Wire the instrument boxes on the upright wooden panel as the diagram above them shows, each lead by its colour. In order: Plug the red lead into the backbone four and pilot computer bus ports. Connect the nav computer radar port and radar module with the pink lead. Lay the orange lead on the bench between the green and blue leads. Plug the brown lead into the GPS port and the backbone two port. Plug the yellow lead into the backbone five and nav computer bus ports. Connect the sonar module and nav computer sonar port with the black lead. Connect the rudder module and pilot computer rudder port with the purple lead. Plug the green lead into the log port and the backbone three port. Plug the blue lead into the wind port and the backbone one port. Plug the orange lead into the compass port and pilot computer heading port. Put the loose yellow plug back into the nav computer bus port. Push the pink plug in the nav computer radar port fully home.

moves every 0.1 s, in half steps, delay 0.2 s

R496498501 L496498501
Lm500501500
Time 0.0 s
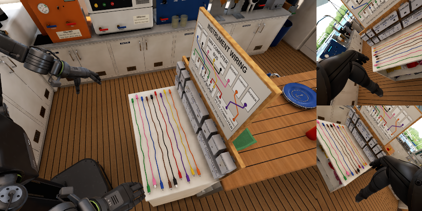C555 R474633257500600500581500559081t513490603i518589604m503590605r489590602l476588586e407610189 L424625361500600500419500441081t513510603i518411604m503410605r489410602l476412586e334578379

Li498500500m500516499r500509501l500502501
Li497500500m500537488r500536496l502520506
R498498499 Li496500500m501547468r502554473l505545497
L498500499i497500500m502536463r502544457l506552473
Lm501516473r502521462l504533460
Li499500500
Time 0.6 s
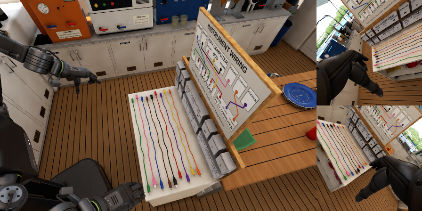C555 R474633257500600500581500559081t513490603i518589604m503590605r489590602l476588586e407610189 L423625361500600500419500441063t513510603i514411604m504459577r491464578l481457583e334578379

Lm500501495l500500488
Lm500500496r500500498l501500498
Rm500499500 Lr500499496l500500498
Ri498500500m500484499r500491501l500498501 Lr500500498
Ri496500500m500463488r500464495l502480506
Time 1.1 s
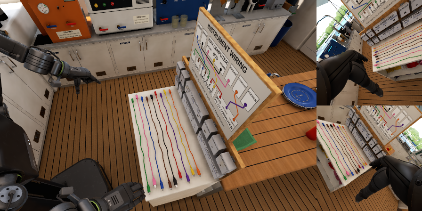C555 R474633257500600500581500559081t513490603i518589604m503589605r489590602l476588586e407610189 L424625361500600500419500441061t513511603i513411604m505463563r491467558l482468552e335578379

Ri496500500m501453468r502446473l505455497 Lr500499499
Ri497500500m502464463r502456456l506448473 Lr500499499
Rm501484473l503468461
Rr501497481l502489470
Rm500499494l500500486
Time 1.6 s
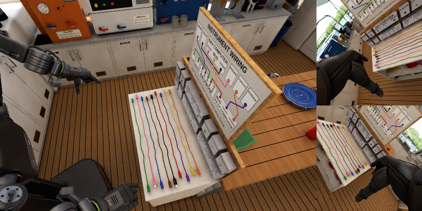C555 R474633257500600500581500559061t513490603i513589604m505537569r491533564l482532565e407610189 L424625361500600500419500441061t513511603i513411604m505463563r492466556l482468550e335578379

Rr500501496l501500495 Li500501500
R484502518t500506501i500495501 L484502518t500494501i500506501
R466504544t500511501i500489501 L465504546t500489501i500511501
R459506552t500512501i500488501r500500499 L459506552t500488501i500514501
R469502539t500513500i500487500 L469504539t500487500i500514500
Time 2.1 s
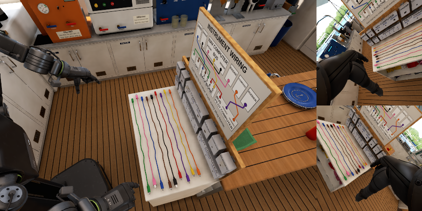C555 R472633259500600500581500559052t513495604i513583605m505536563r492534556l482533550e407609189 L422625363500600500419500441052t513505604i513418605m505463563r492466556l482468550e332579381

R485500516t500512500i500487500 L485502516t500488500i500513500
Rt500513500i500487500 Lt500487500i500512500
R499500497t500513500i500488500 Lt500488500i500512500
Rt500510500i500493500 Lt500490500i500505500
Rt500507500i500495500 Lt500492500i500505500
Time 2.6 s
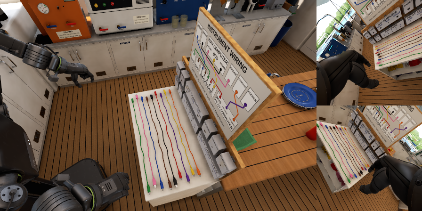C555 R469634264500600500581500559023t513514605i513563605m505536563r492534556l482533550e407608190 L418626368500600500419500441023t513486605i513438605m505463562r492466556l482468550e329581384

Rt500502500i500497500 Lt500497499i500507499l500500499
R495496503m500501499 L493498502t501485495i502520494m501500498r500500498l501500498
R493496502t501510497i501488497m500500498r500500498l500500499 L493496502t500498500i500502500m501500500r500500499l501500500
Rt500502500i500499500m500501500r500500499l500501500 Lt501487497i501509497m500500499r500500499l500499499
Rt500509498i500492498m500500499r500500499l500500499 Lt499506502i498489503m500500501r500500501l500500501
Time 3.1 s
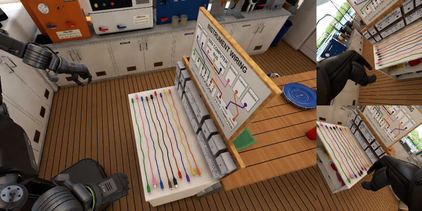C555 R468634264500600500581500559012t513522604i513556605m505536562r492534556l482533550e407608190 L418626368500600500419500441001t513472602i514453602m506463561r492466554l482467549e328581384

Rt499496501i499505501m500500501r500500501l500500501 Li499492502
L497500501m500500501
hold
B503500498
B510501492
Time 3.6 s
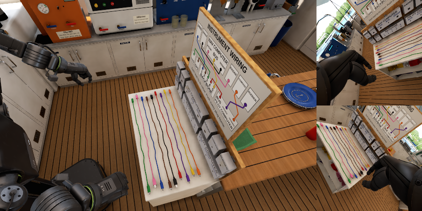C555 R468633264500600500581500559011t512523604i513556605m505536562r492534556l482533550e407607190 L418626368500600500419500441011t512477604i513443605m505463562r492466555l482467550e328581384

R499498502 B521503483
B532505475
B541505467
B549506461
B555506456
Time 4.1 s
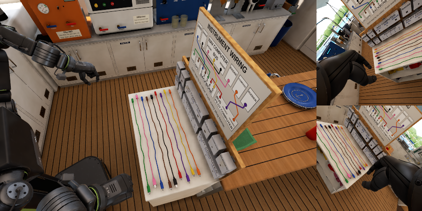C555 R475633263500600500585500553013t512521604i513557605m505536562r492534556l482533551e410607194 L432626370500600500415500447012t512478604i513443606m505463562r492466555l482467550e344581393

B560506453
B562506451
B562507450
B560507452
B557506455
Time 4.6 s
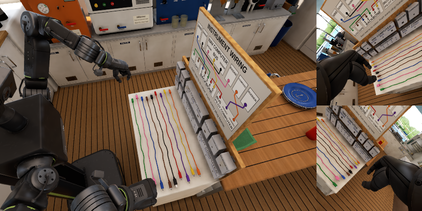C555 R493633259500600500592500538013t512521604i513557605m505536562r492534556l482533551e417607202 L469626372500600500408500462012t512478604i513443606m505463562r492466555l482467550e385581409

B551505460
B543505466
B534505473
B524503480
B513502489
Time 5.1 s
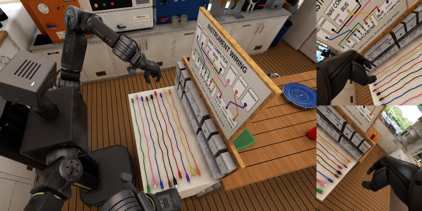C555 R507634254500600500596500526013t512521604i513557605m505536562r492534556l482533551e422608206 L497626369500600500403499474012t512478604i513443606m505463562r492466555l482467550e415581415

hold
hold
hold
hold
hold
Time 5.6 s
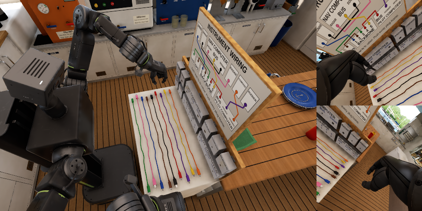C555 R508633253500600500597500524013t512521604i513557605m505536562r492534556l482533551e424607208 L501625368500600500403500477012t512478604i513443606m505463562r492466555l482467550e424581417

hold
hold
hold
hold
hold
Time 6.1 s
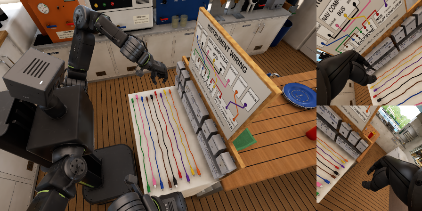C555 R508633253500600500597500524013t512521604i513557605m505536562r492534556l482533551e424607208 L502626368500600500403500477012t512478604i513443606m505463562r492466555l482467550e425581417

hold
R498496502 L498496502
R496488502e500490500 L496490502e500490500
R496478500e500478500 L496478502e500480500
R496464500e500466500 L496466502e502464500
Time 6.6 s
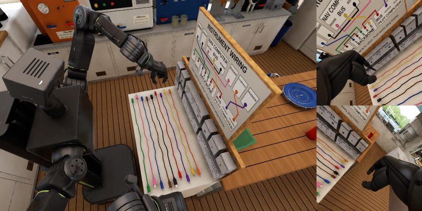C555 R509633253500600500597500524013t512521604i513557605m505536562r492534556l482533551e424607208 L502626368500600500403500477012t512478604i513443606m505463562r492466555l482467550e425581417

R496454500e502454500 L496454500e502454500
R498442502e502446502 L498442500e502448500
R498434502e502442502 L498434500e500446498
R498434502e502442502 L498434502e500448498
R496440502e502446502 L496440502e500448500
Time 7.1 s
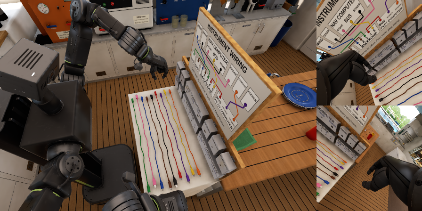C555 R509623253500600500597500524013t512521604i513557605m505536562r492534556l482533551e424598208 L502615368500600500403500476012t512478604i513443606m505463562r492466555l482467550e425571417

R496448502e502448500 L496448502e500448500
R496448502e502448500 L496450502e502448500
R496446502e502448500 L498448502e502448500
R496446502e502448500 L496448500e502448500
R498446502e502446500 L496446502e502448500
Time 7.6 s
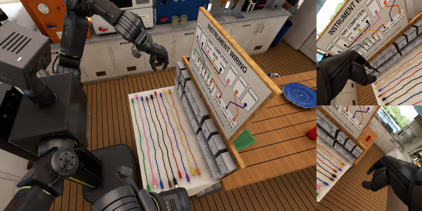C555 R508611253500600500597500524013t512521604i513557605m505536562r492534556l482533551e425586208 L502604368500600500403500476012t512478604i513443606m505463562r492466555l482467550e425560417

R498446500e500446500 L496444502e500446500
R498444500e500444500 L498442502e500446500
R496446500e500446500 L498446502e502446500
R496444502e502446500 L496446500e502446500
R496444502e502446500 L496446500e502446500
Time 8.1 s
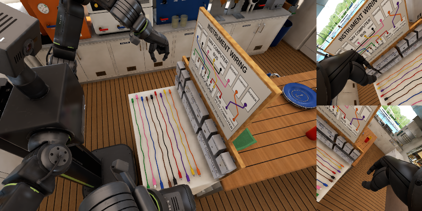C555 R509600253500600500597500524013t512521604i513557605m505536562r492534556l482533551e424575208 L502592368500600500403500476012t512478604i513443606m505463562r492466555l482467550e425549417

R496442502e502444500 L496444502e500446500
R496444502e500444500 L496446502e500446500
R496444502e500444500 L496446502e500446500
R496444502e502446500 L496446502e502446500
R498446502e502446500 L498446502e502446500
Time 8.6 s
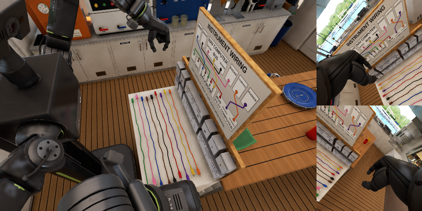C555 R508588253500600500597500524013t512521604i513557605m505536562r492534556l482533551e424563208 L502581368500600500403500477012t512478604i513443606m505463562r492466555l482467550e424537417

R498452502e502448498 L498452502e502448500
R498462502e500456498 L498462502e502452500
R496476500e500470498 L496476502e502468500
hold
hold
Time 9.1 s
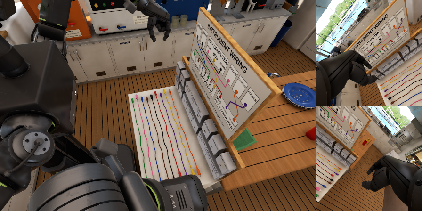C555 R509579253500600500597500524013t512521604i513557605m505536562r492534556l482533551e425554208 L502572368500600500403500477012t512478604i513443606m505463562r492466555l482467550e425528417

hold
E501501
R496496502 E513514
E537540
E562566
E573578
E561566
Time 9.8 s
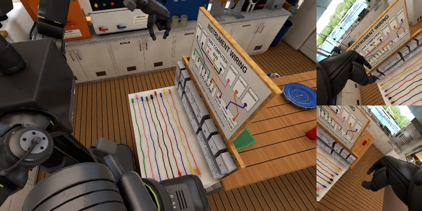C555 R508579253500600500597500524013t512521604i513557605m505536562r492534556l482533551e424553208 L502571368500600500403500477012t512478604i513443606m505463562r492466555l482467550e425526417

hold
hold
hold
hold
hold
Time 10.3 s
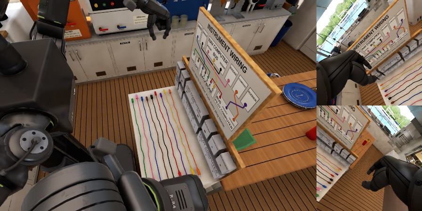C555 R508579253500600500597500524013t512521604i513557605m505536562r492534556l482533551e424553208 L502571368500600500403500477012t512478604i513443606m505463562r492466555l482467550e425526417

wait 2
R498500501
R502506500502502500500
R509520496505504503500e516520492
R516538492511508507500e528536486
R528560488514512511500e540556481
R536584488517516514500e548574479
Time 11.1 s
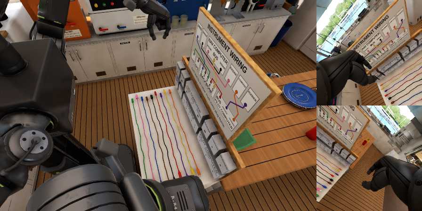C555 R510581252499600502597501522013t512521604i513557605m505536562r492534556l482533551e426555206 L502571368500600500403500477012t512478604i513443606m505463562r492466555l482467550e425526417

R543608494520520519500e560590481
R546632505520522521500e569608486 L498498501
R549652518517520523500e581622497
R554672531509516521500e585642506
R554690550502512517500e587656525
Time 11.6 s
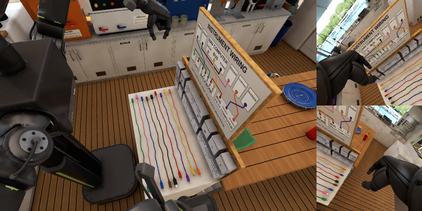C555 R517598251489598515599510512013t512521604i513557605m505536562r492534556l482533551e436569203 L502571368500600500403500477012t512478604i513443606m505463562r492466555l482467550e425526417

R551702570497508514500
R544708591490502508500
R536708609484496500500e568674586
R528696614472488487500e550672602
R528672599461482474500e525666611
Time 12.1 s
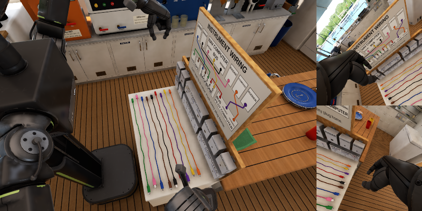C555 R528638261477595520597523504013t512521604i513557605m505536562r492534556l482533551e454601209 L502571368500600500403500477012t512478604i513443606m505463562r492466555l482467550e424526417

R526642574451478466500e500648611
R518618556445478462500e480632608
R506600545445480464500e464620607
R495584540444482468500e454606606
R483570535444486474500e448594607
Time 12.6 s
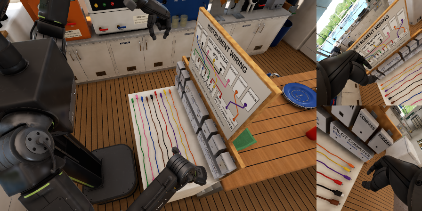C555 R536674279491599491599510512013t512521604i513557605m505536563r492534556l482533551e459634231 L502571368500600500403500476012t512478604i513443606m505463562r492466555l482467550e424526417

R476556531445490479500e445578602
R468544529448492484500e442566595
R465532527452494486500e444552587
R464522522457496490500e449540576
R465514518465498494500e456528564
